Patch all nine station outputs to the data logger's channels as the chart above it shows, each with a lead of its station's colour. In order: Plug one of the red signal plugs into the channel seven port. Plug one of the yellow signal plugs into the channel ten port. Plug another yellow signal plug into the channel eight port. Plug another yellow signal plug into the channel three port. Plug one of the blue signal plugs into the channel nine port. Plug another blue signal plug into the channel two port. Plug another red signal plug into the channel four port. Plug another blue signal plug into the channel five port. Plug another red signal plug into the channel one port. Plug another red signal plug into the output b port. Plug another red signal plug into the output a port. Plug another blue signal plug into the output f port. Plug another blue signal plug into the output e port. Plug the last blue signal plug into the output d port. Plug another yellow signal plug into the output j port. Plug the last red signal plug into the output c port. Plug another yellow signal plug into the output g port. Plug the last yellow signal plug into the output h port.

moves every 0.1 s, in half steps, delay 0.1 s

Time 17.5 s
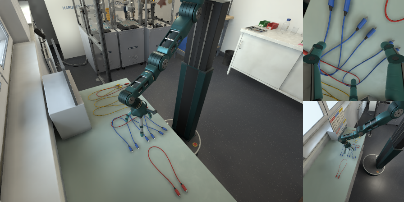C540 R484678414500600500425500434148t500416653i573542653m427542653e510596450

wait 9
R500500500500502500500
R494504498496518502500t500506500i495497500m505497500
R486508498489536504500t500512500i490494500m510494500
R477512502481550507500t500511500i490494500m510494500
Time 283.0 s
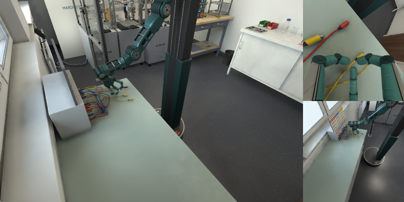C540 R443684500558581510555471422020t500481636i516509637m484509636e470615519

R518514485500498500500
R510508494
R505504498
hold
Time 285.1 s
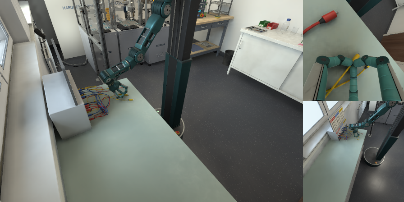C540 R451689497558581510554470422005t500488636i508505634m490506636e475619518

R496486500t500506497m507496496
Rt500506496i496497497m508496494
R500498500t500507496i495497497m509495494
Ri494497496m510495493
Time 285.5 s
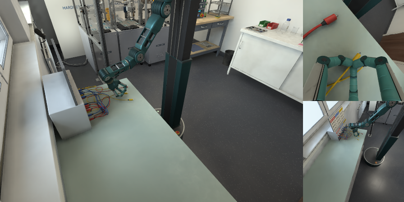C540 R450686497558581510554470421002t500489636i505503633m490506636e475619519

Rt500508495m510494492
R488490500495510493500t500509494i493496495m511494491
R474476502486526483500
R448464508476544482500t500510493i492495494m512493490
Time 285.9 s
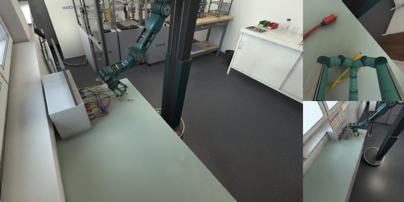C540 R449685497560580507551468420002t500489636i505503633m490506636e474618519

R419456514468562487500
R405454523466574490500
R409460527466576495500
R415464526470578497500
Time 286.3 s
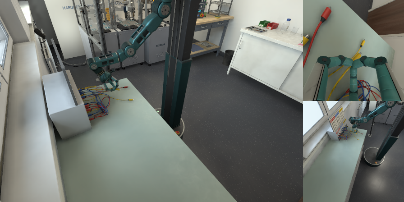C540 R434676498561570463510446416001t500490636i505503633m490505636e460612530

R420468524472582496500
R426470523478582495500m513493490
R429470520482582492500t500511492i490494493m514492488
R430468518487582490500t500510493i492495494m513493490
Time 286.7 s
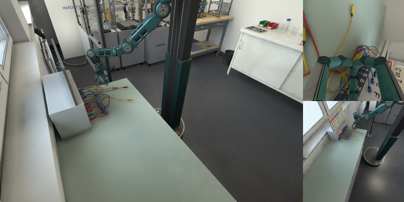C540 R415669503526556421462431438001t500490636i505503633m491505636e458614546

R430468518492584486500t500511492i490494492m514492488
R434466516495582481500t500510493i491495494m513493490
R438466513497580477500
R440470510500578475500i492495494
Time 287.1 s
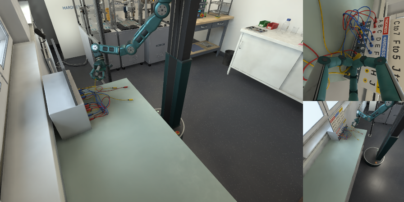C540 R398661506478550416428434479001t500490637i505503633m491505637e464620552

R440478505502574471500
R439490498501572469500
R437502490502570467500
R444512485505562471500t500511492i491495493m513492489
